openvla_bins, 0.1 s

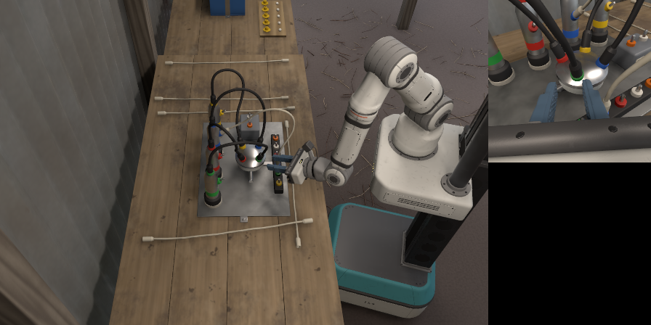R 96 0 1427, -82 -12 57, 47 -71 53, 32. Base. Camera 2057, 0 -63 -77

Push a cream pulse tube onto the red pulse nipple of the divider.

131 130 124 117 131 118 74 128 128 128
